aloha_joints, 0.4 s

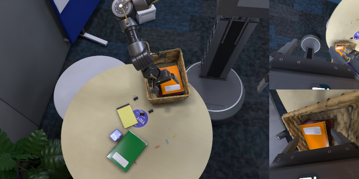R joints 53 65 -83 100 -58 9 -76, 375 -361 817, -12 47 -87, 23 -84 -49, 110. L joints 130 -3 -130 94 -46 38 -173, 519 33 1134, 0 0 -100, 0 -100 0, 110. Torso joints 799. Camera 972 -365 1879, -45 -14 -88, -17 98 -6
[2.277, -0.045, -2.265, 1.643, -0.797, 0.656, -3.017, 1.00, 0.928, 1.136, -1.453, 1.742, -1.012, 0.161, -1.331, 1.00, 0.799]

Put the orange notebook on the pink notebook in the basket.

[2.278, -0.044, -2.264, 1.645, -0.797, 0.655, -3.015, 1.00, 1.008, 1.202, -1.413, 1.807, -1.107, 0.213, -1.297, 1.00, 0.799]
